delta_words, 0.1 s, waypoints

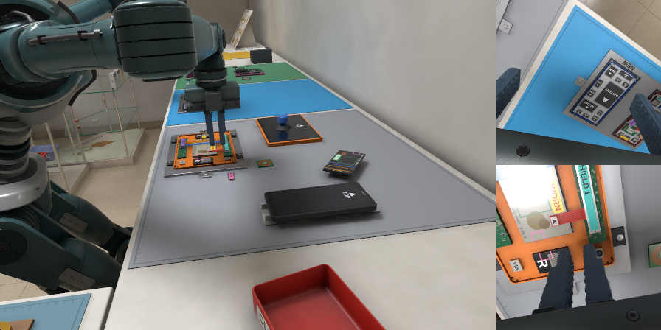R -84 274 734, 0 100 0, 99 0 12, 12. L -215 101 1067, 0 100 0, -46 0 89, 110. Base. Camera 1179, -2 42 91, 100 6 0

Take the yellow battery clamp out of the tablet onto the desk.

R left 25 down 1 away 66 ccw 1 L right 0 B501500500
